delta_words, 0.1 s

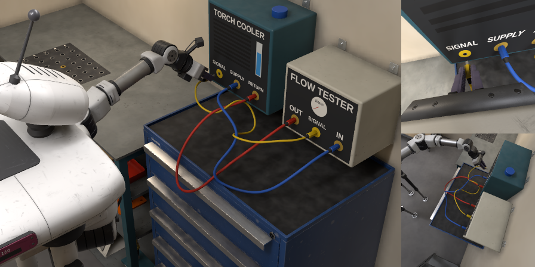R 4 1031 1754, 58 66 48, 64 -1 -76, 14. Base. Camera 2143, -1 58 81, 100 2 0

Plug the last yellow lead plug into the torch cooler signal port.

R right 5 away 5 cw 1 close 14 B500500500
